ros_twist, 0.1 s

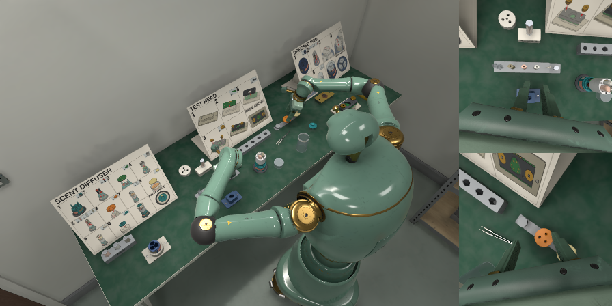R 580 -249 924, 22 26 -94, 73 -68 -2, 64. L 465 263 1004, 34 -7 -94, -21 -98 0, 24. Base. Camera -145 656 2090, 50 -35 -79, -63 -78 -6

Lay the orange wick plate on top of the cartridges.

right_twist: {linear: {x: 0.021, y: -0.052, z: -0.069}, angular: {x: -0.01, y: -0.06, z: 0.19}}
right_gripper: {position: 0.064}
left_twist: {linear: {x: 0.000, y: 0.000, z: 0.000}, angular: {x: 0.00, y: 0.00, z: 0.00}}
left_gripper: {position: 0.024}
cmd_vel: {linear: {x: 0.000, y: 0.000}, angular: {z: 0.00}}
